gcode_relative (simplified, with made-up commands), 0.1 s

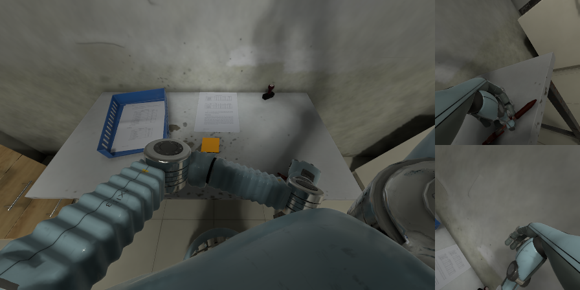R 494 -368 530, 0 0 -100, 100 0 0, 108, tips 16 23 126, 25 155 127, 7 155 127, -11 156 122, -28 156 103. L 214 -357 16, -2 3 -100, -48 88 3, 4, tips 16 -77 125, 25 -97 126, 7 -97 126, -11 -94 122, -28 -97 106. Camera 136 -24 518, 54 -19 -82, -33 -94 0

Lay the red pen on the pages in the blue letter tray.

T2 G91 G1 X1.9 Y2.2 Z15.9 A0.0 B0.0 C0.0 S0.0
